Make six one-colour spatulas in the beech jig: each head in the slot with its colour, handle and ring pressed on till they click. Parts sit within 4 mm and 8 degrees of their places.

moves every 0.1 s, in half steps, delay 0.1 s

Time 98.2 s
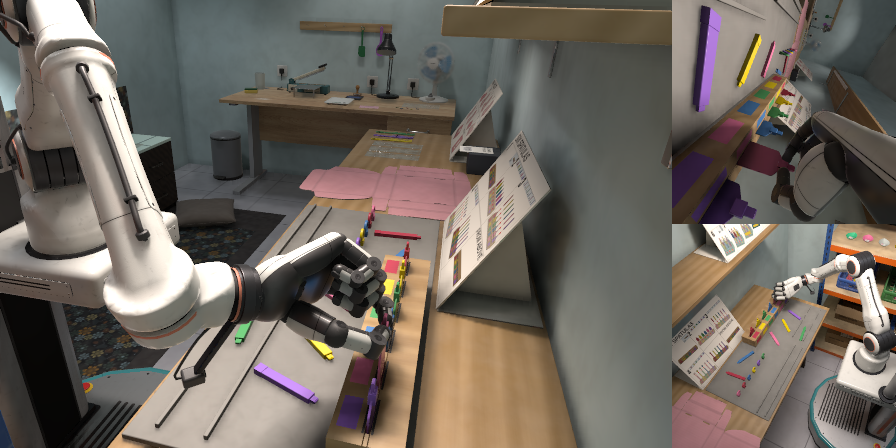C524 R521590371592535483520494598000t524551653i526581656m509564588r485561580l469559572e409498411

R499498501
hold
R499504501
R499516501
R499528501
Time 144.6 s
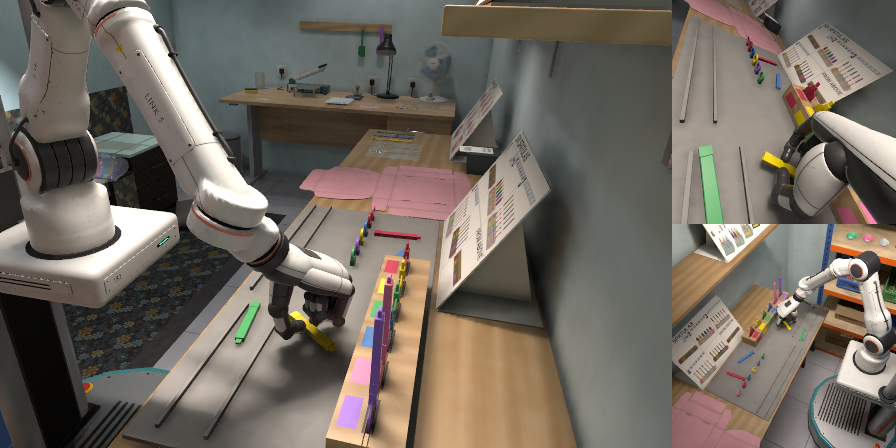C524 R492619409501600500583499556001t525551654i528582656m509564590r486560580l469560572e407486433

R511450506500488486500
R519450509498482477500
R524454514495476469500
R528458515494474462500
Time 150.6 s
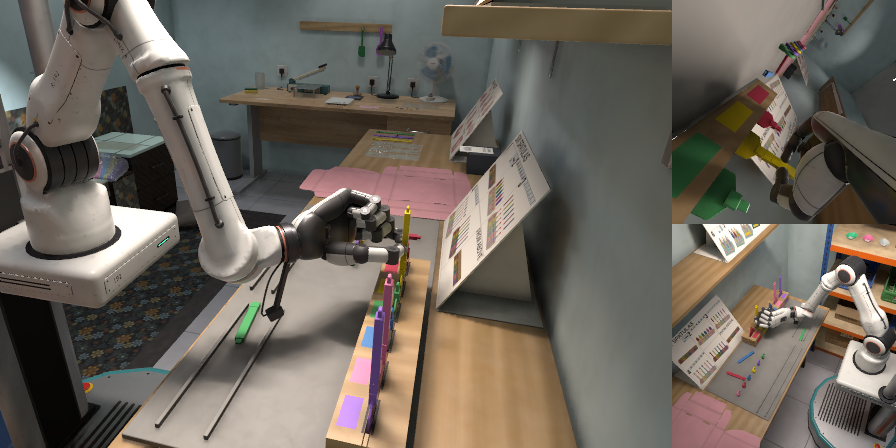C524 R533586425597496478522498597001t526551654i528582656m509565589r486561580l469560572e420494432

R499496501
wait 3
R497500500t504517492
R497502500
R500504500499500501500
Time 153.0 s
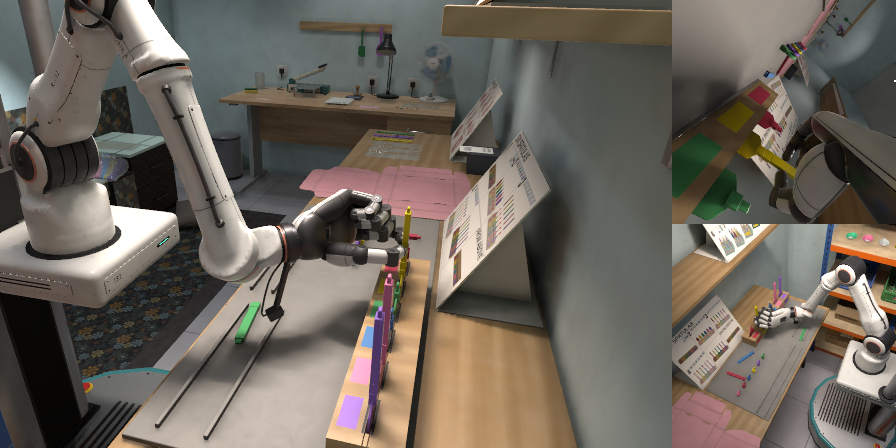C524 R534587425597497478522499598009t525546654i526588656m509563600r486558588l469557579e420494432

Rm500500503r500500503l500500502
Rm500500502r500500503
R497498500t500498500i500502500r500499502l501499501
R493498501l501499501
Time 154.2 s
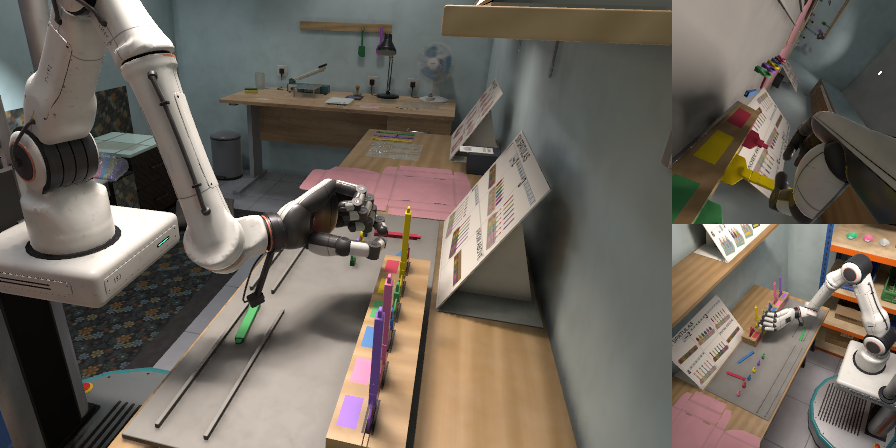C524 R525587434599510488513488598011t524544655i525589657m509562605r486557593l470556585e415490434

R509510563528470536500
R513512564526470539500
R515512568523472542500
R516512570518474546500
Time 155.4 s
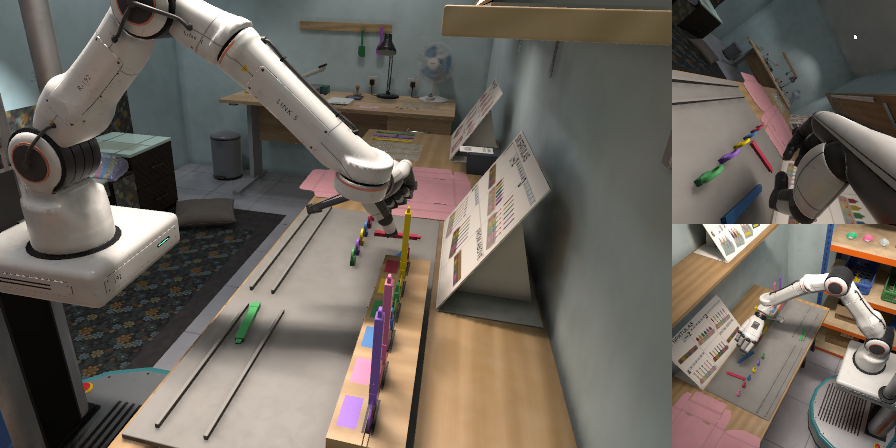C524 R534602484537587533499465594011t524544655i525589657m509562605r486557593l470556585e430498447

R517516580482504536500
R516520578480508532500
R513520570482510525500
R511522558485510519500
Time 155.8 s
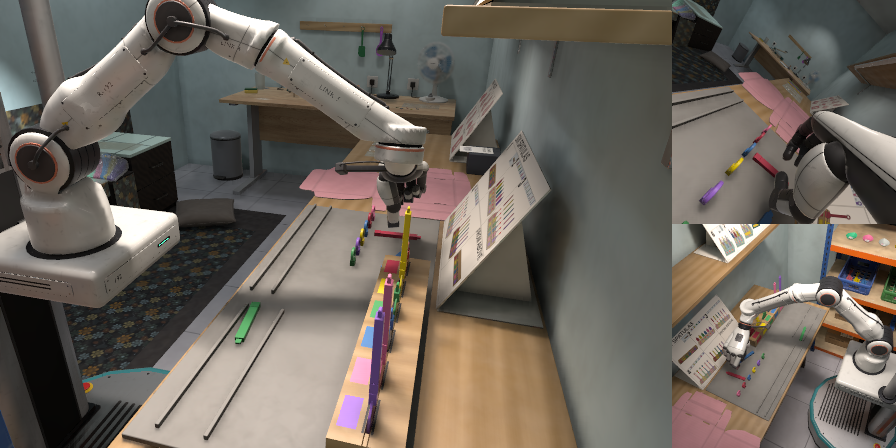C524 R537607501511598519510480598011t524544655i525590657m509562605r486557593l470556585e438504457

R507524543488508514500
R505522526493506507500
R501516513496504501500
R498510504
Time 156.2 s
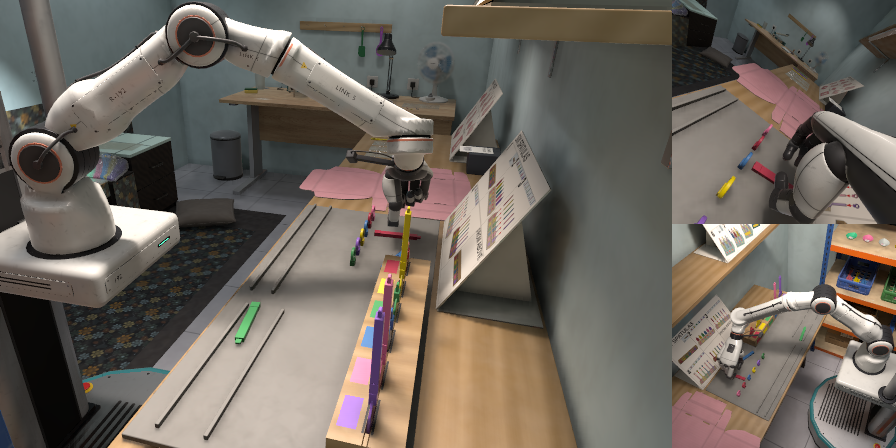C524 R538614509502600509517491598011t524544655i525590657m509562605r486557593l470556585e443510464

R497506500
hold
hold
hold
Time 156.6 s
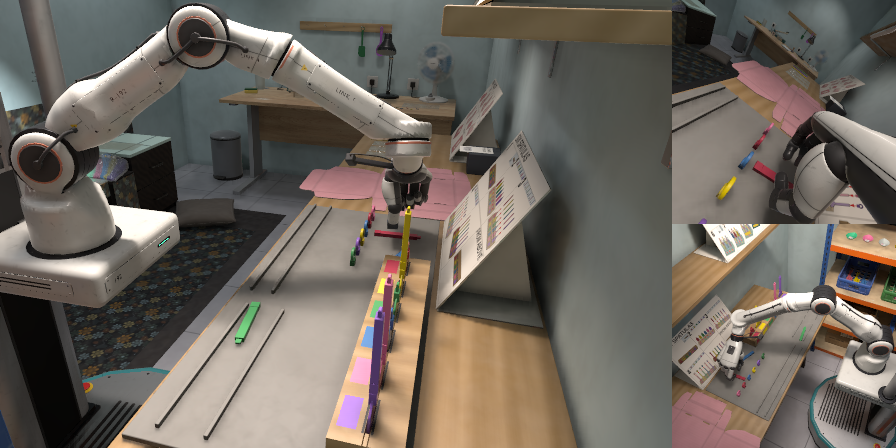C524 R538615509502600509517490598011t524544655i525590657m509562605r486557593l470556585e443510464

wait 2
R497504497
R499512496
R499524496
R500532497
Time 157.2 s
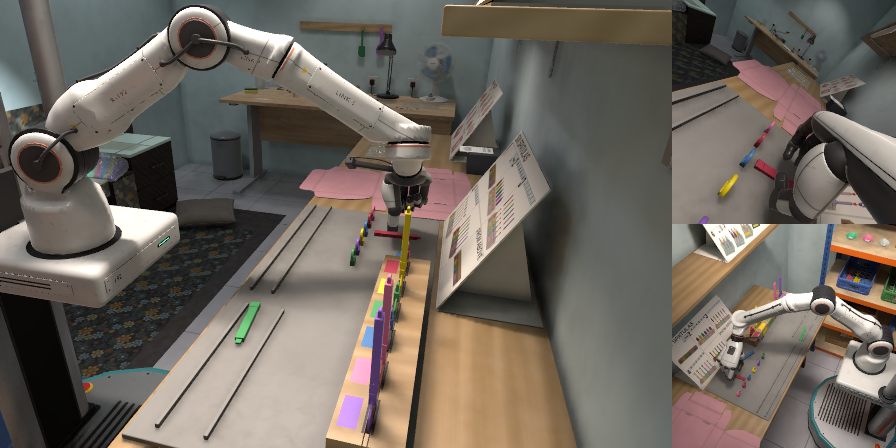C524 R538617509502600509517490598011t524544655i525590657m509562605r486557593l470556585e443510464

R499534499
R497528497
R497516497
R499508499
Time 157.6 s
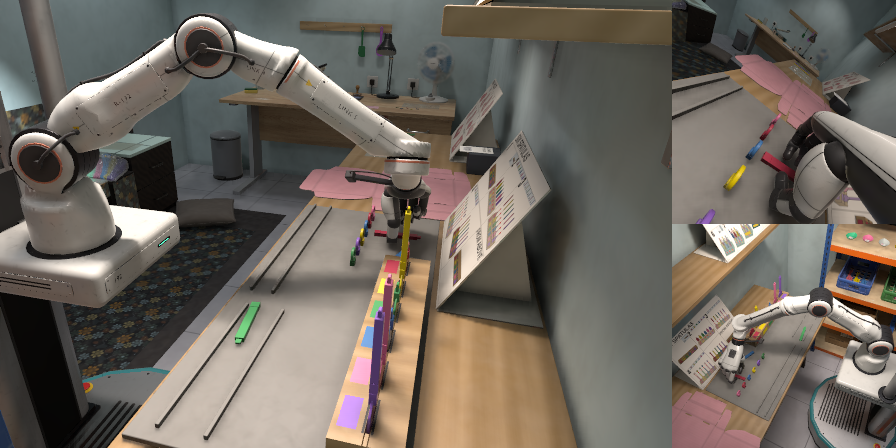C524 R538624509502600509517490598011t524544655i525590657m509562605r486557593l470556585e445514464

hold
hold
hold
Rt500503500i500497500
Rt500505500i500495500
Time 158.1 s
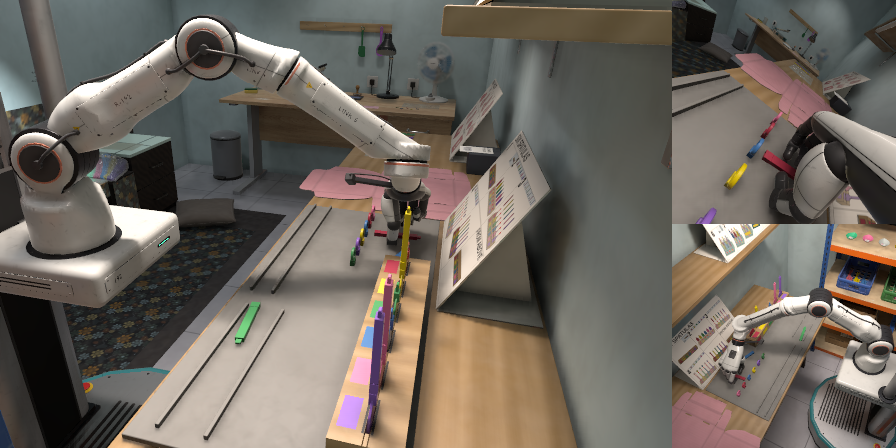C524 R538625509502600509517490598010t524544654i525589657m509562605r486557593l470556585e446514464

Ri500495500
Rt500503500i500495500
Rt500502500i501495500
Rt500502500
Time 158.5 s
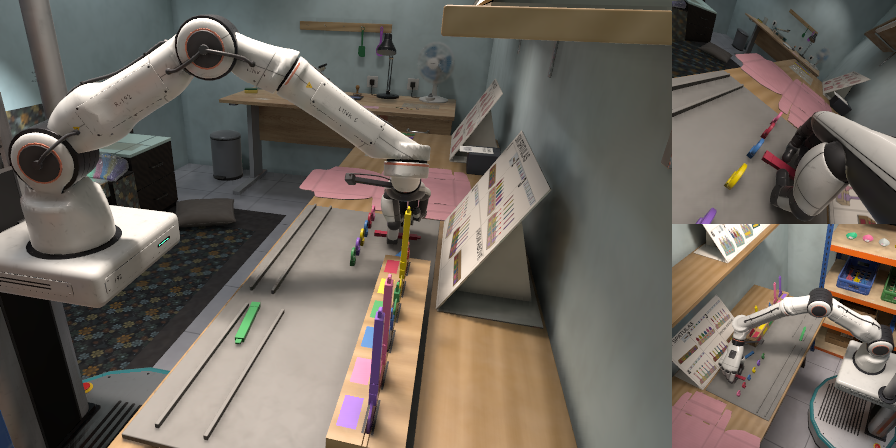C524 R538625509502600509517490598003t524549655i525584657m509562605r486557593l470556585e446514464

Rt500501499i500497498
Rt501508495i501491494m500500497r500500497l501500497
Rt502515492i503485491m500500495r500500496
Rt502517491i503484491r500500496l501501496
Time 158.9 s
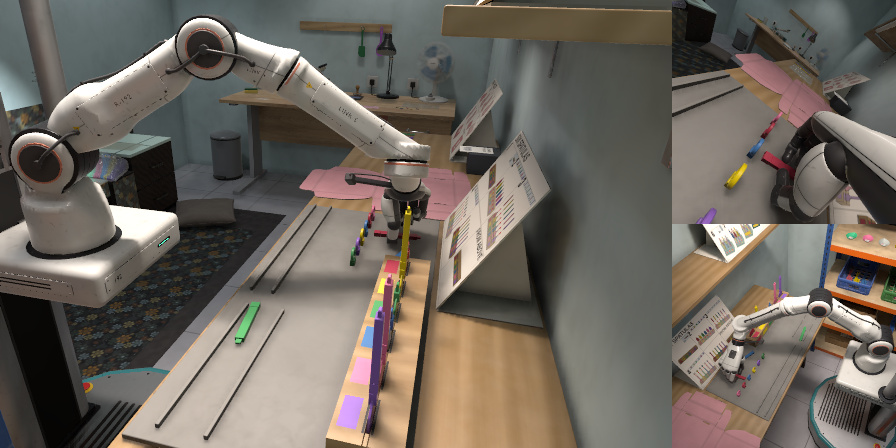C524 R538625509502600509517490598001t525549654i526582656m509562603r486557592l470556583e446514464

Rt502518492i503483492m500500495r500500496l501501496
Rm500500496r500500496
Rm500500496r500500496l500501497
Rt502519491m500500496r499501496l500501497
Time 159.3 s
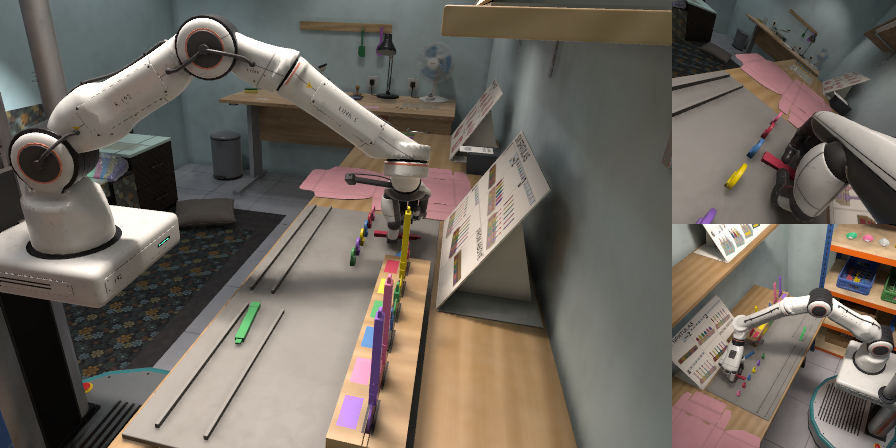C524 R538625509502600509517490598001t525549654i526581656m509562597r486557587l470557578e446514464

Rt502518491i503484491m500500496r499501496l500501497
Rt502516492i503485492m500500496r500501496l500501497
R499496499i503486492m500500496r500501497l500501497
R499492499501500501500t502515492m500501497r500501497
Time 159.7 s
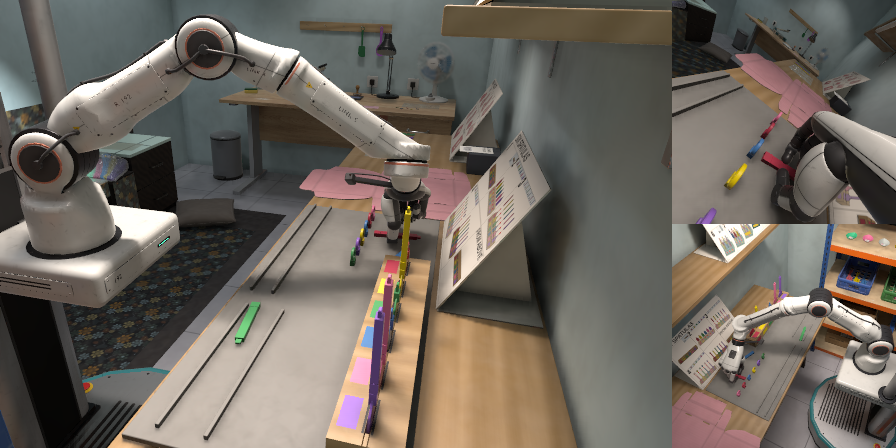C524 R538625509502600509517490598001t524550654i526581657m509562591r486558582l469558574e446514464

R499484499m500502498r499502498l500501498
R497474497t502515493
R497460494503498497500r499502499
R500450489504498493500
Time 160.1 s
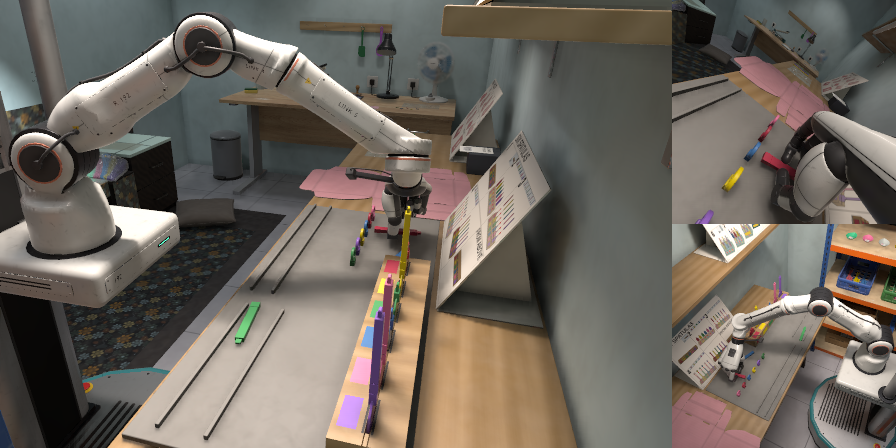C524 R538621508502599510517490598002t524550654i526581656m509564589r486560580l469560572e445513464

R505438476506498489500
R508426465512496483500
R512420454516494474500
R513422444517494465500
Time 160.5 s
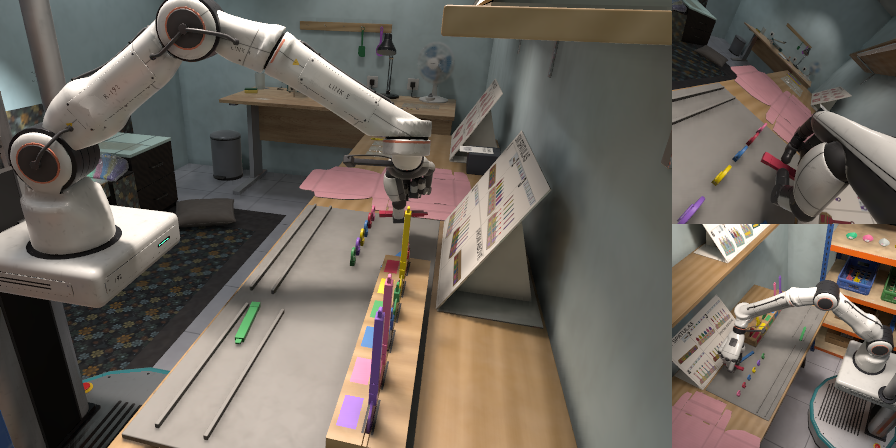C524 R541606503513598517513481597002t524550654i526581656m509564589r485561579l469560572e440507460

R514422435518496458500
R512428431517496457500
R511434430514500454500
R507442431512502451500
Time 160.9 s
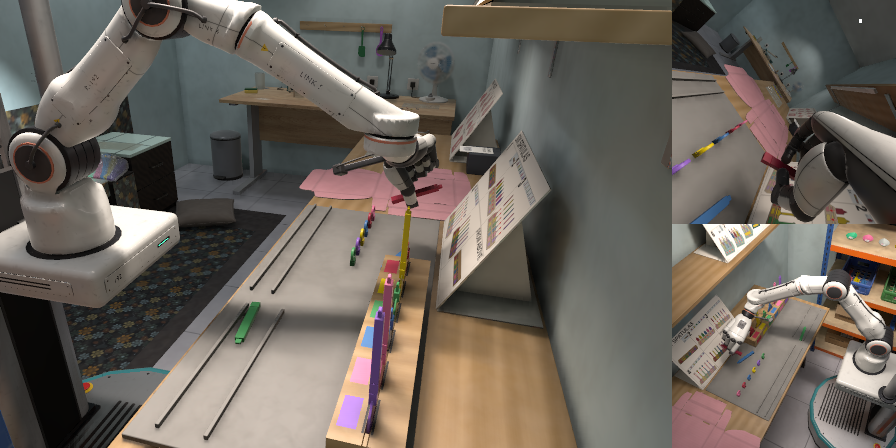C524 R546589490543585530501467594002t524550654i526581656m509564589r485561579l469560572e432498453

R501454434509506451500
R497464435506510451500
R492470436502514452500
R491474437499516452500
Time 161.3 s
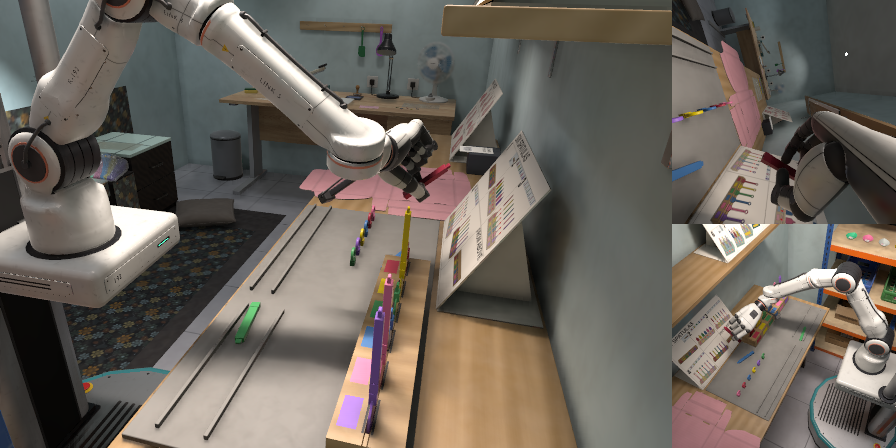C524 R547577474576558529493463593002t524550654i526581656m509564589r485561579l469560572e422491446

R489480442495518453500
R486488444490522454500
R483496447486526458500i502487493
R479506448481528463500
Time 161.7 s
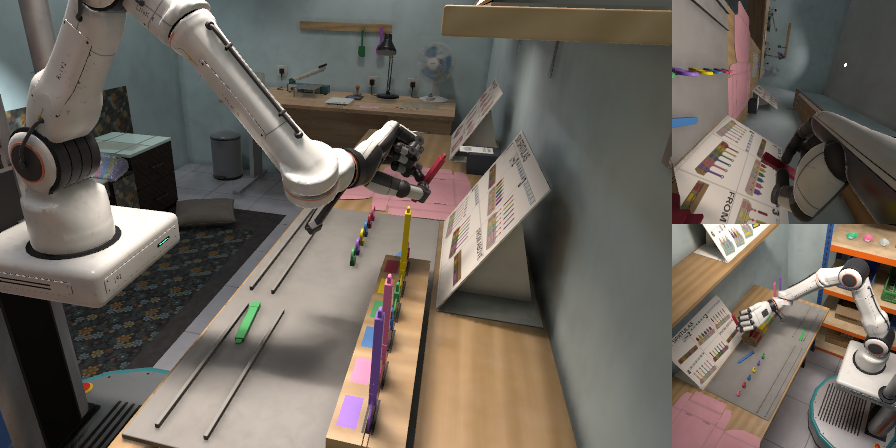C524 R546572462593533515495469595002t524550654i526581656m509564589r485561579l469560572e417488444

R473516451477528467500
R470522454476528471500
R472526461475528477500
R476530465478524482500
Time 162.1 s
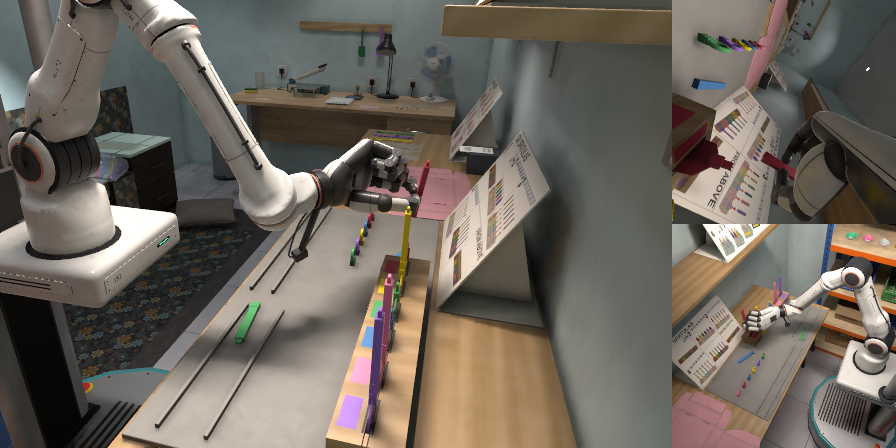C524 R541575450599509491510485598002t524550655i526581656m509564589r485561579l469560572e415487444

R481528474481518488500
R488522484488514492500
R492516494493508496500
R496510498
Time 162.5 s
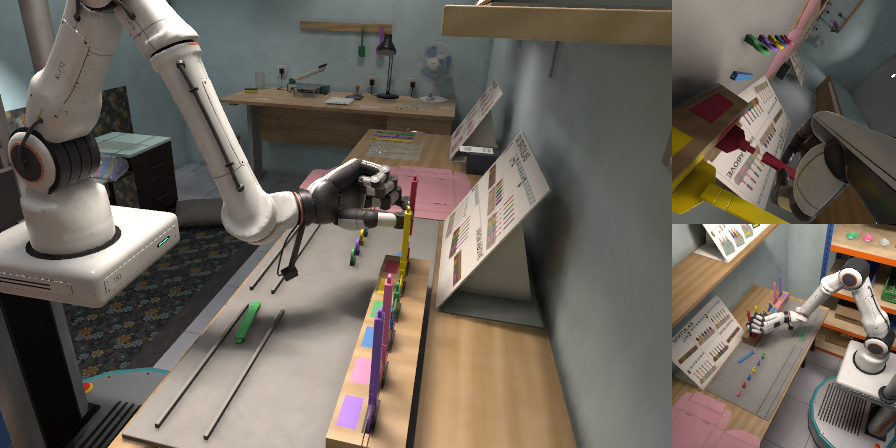C524 R538580444597498478522496597002t524550655i526581656m509564589r485561579l469560572e418489443

R499504499499502501500
hold
R497498500500500500500
hold
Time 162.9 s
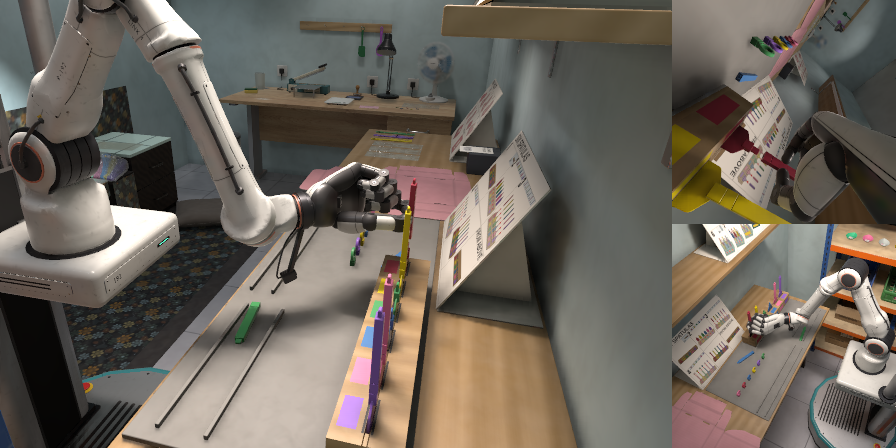C524 R538581444597498477523497597002t524550655i526581656m509564589r485561579l469560572e418489443

R497498500
hold
R497500500500496500500
R496504498501490501500
R497506497501488501500
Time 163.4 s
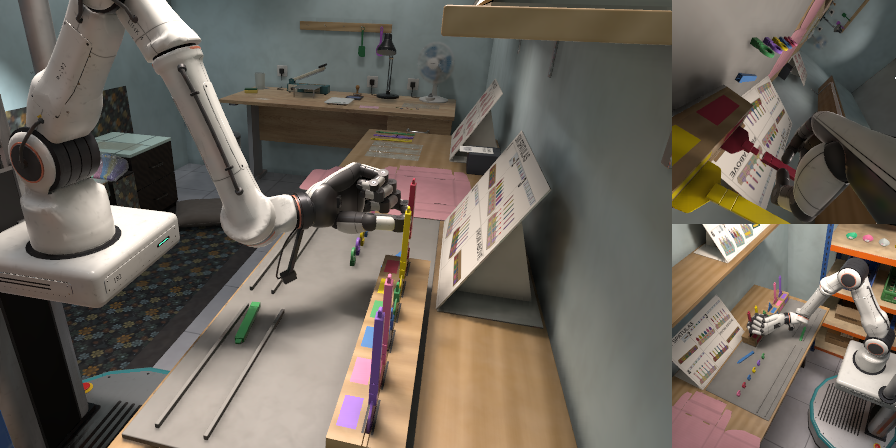C524 R538581444598498478522497598002t524550655i526581656m509564589r485561579l469560572e418489443

R497506497500490500500
hold
R499498499501498499500
R499498501
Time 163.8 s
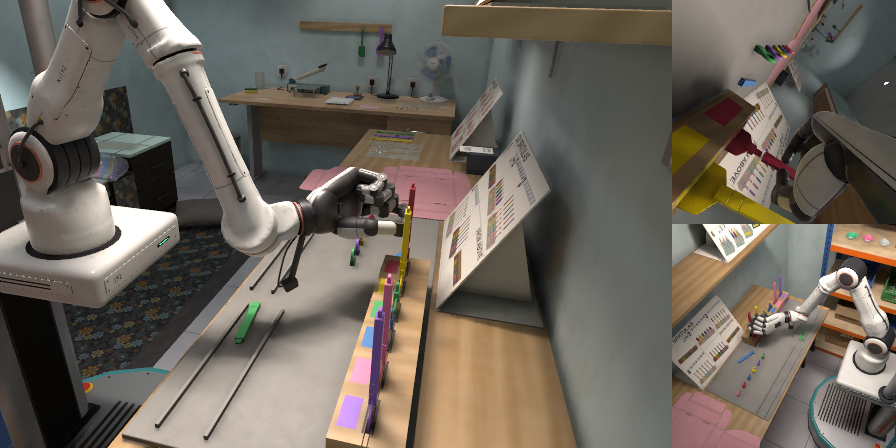C524 R538583444599499485515497599002t524550655i526581656m509564589r485561579l469560572e420491440

hold
hold
hold
hold
R499500499500504500500
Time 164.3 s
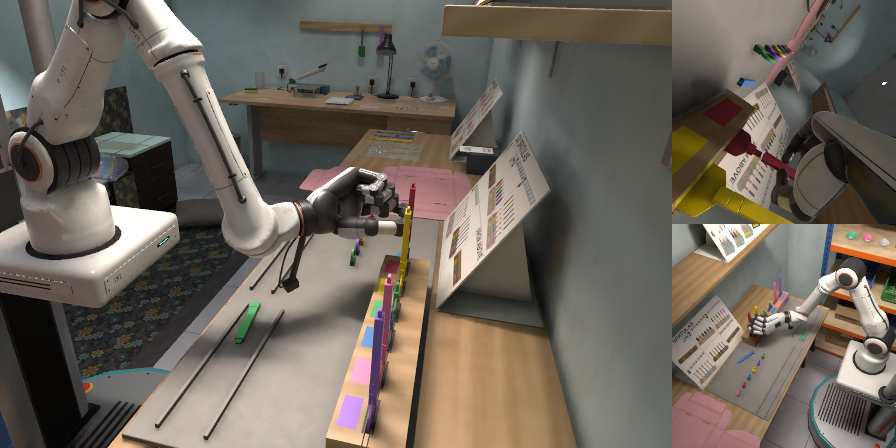C524 R538583444599499485515496599002t524550655i526581656m509564589r485561579l469560572e420491440

R499504499499506501500
R499508499
R497508500500502500500
R497506500
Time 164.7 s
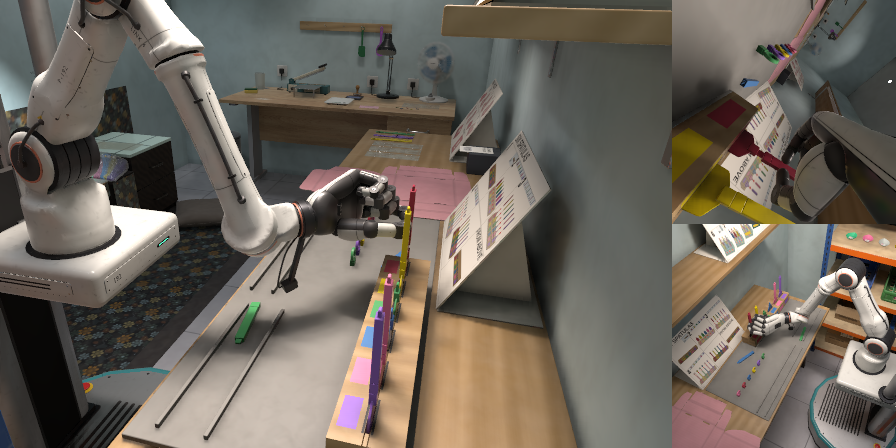C524 R538585443598500482518497598002t524550655i526581656m509564589r485561579l469560572e421491441

hold
Rt503515492
hold
hold
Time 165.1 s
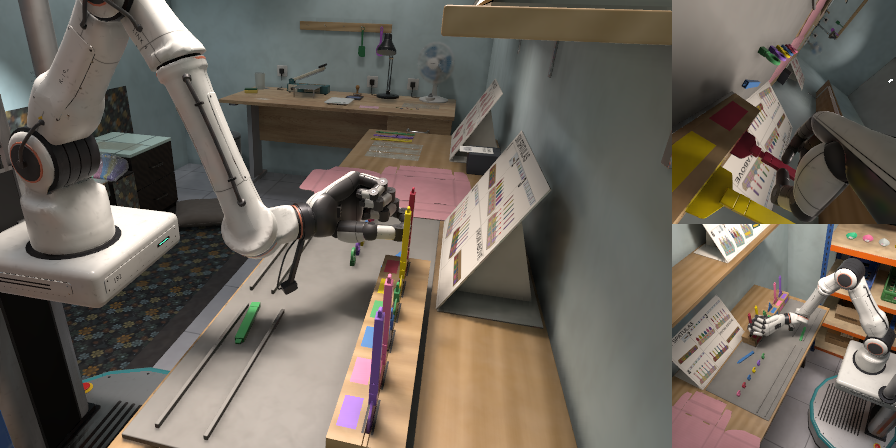C524 R538585444598499482518497598002t525550654i526581656m509564589r485561579l469560572e421492441

R499502499
R499508499
R497510500
R497510500
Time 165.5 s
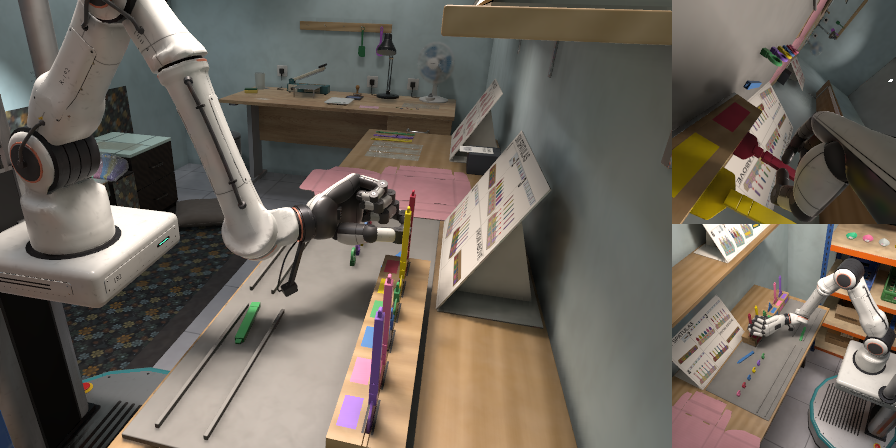C524 R538587443598499482518497598002t525549654i526581656m509564589r485561579l469560572e422493440

R497508500
R497508500
hold
R497506500
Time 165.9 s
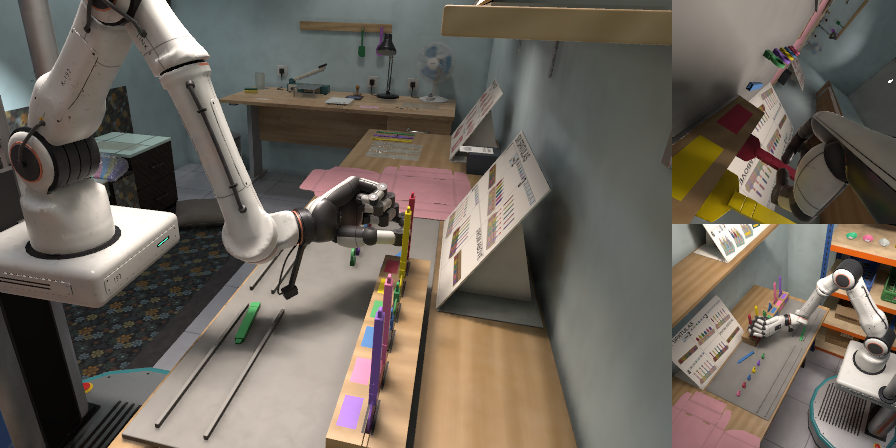C524 R538588443598499482518497598002t524550654i526581657m509564589r485561579l469560572e423493440

hold
hold
R497498500
R497492500
R497490500
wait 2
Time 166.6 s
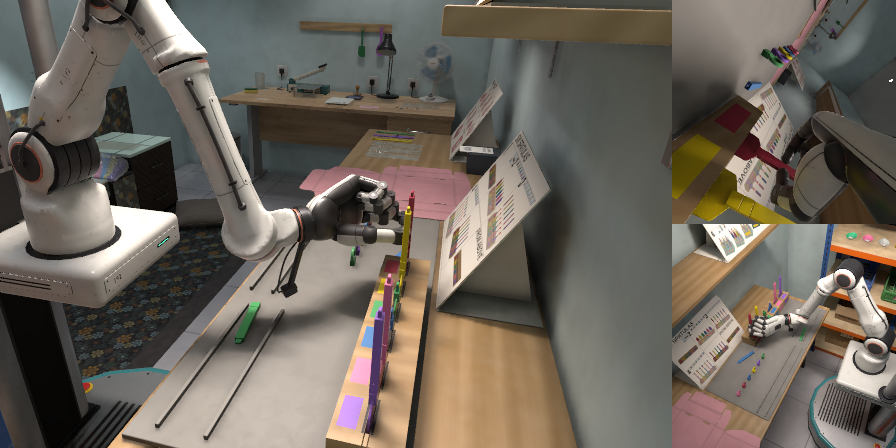C524 R538587443598500482518497598002t525550654i526581656m509564589r485561579l469560572e422492440

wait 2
R499500501
R500502503497500500500
R501504501496500501500
hold
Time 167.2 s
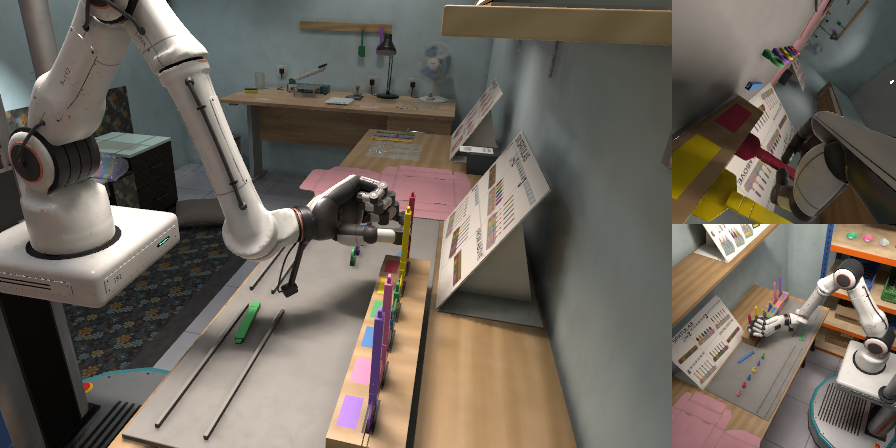C524 R538587444598499482518498598002t525550654i526581656m509564589r485561579l469560572e422492440

R497500500
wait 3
Rt501508496i501493497
Rt501500500i500499500
Rt500499500i500501500
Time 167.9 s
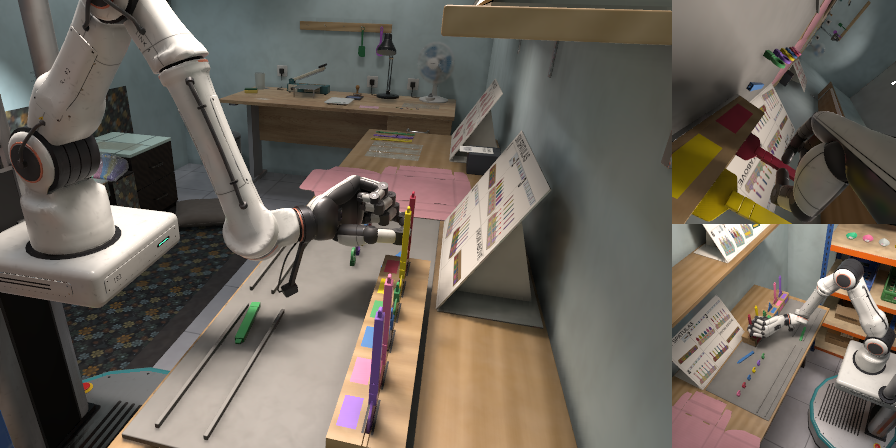C524 R538587444598500482518499598002t525550654i526581657m509564589r485561579l469560572e422492441

Rt500498500i500502500
Rt500498500i500502500
Rt500497500i500503500
Rt500497500
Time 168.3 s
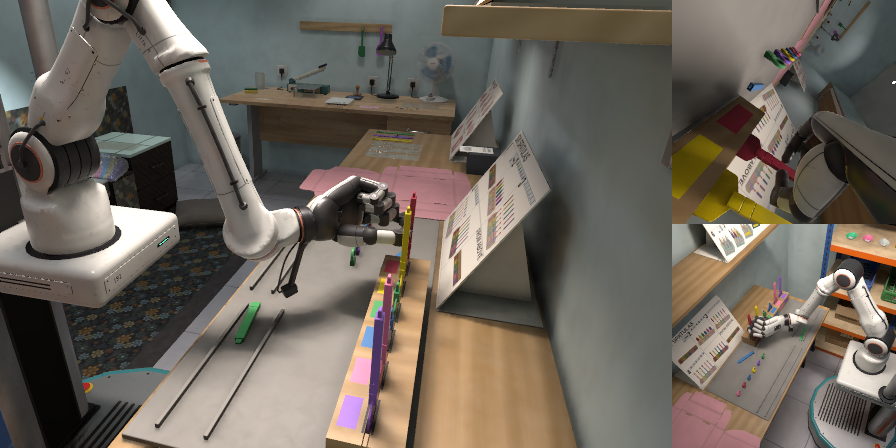C524 R538588444598500482518499598006t525547655i526583657m509564589r485561579l469560572e422492441

Rt500499500i500503500m500498506r500497504l500499502
Rm500497510r500497509l501497507
Rm499497511r500497509l501498505
Ri499501500m499500509r500499504l501498508
